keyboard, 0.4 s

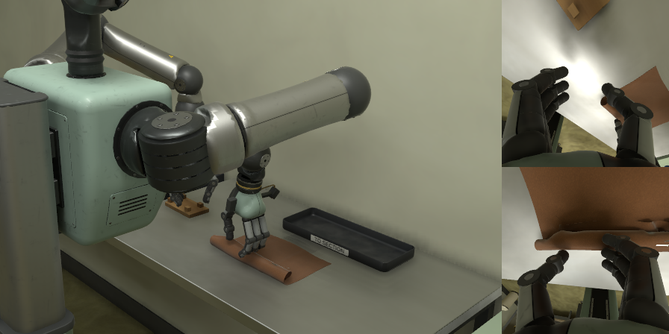R -17 707 1442, -13 99 12, 67 17 -72, 50, tips 0 -35 145, 23 33 146, 0 32 146, -23 34 146. L -142 663 1611, 1 100 0, 100 -1 -2, 51, tips 0 35 145, 23 -34 146, 0 -34 146, -23 -33 147. Base. Camera 759, 0 34 94, 100 -1 0

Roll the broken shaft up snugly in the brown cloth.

R> d36 r8 w34 z2 middle 0 1 0
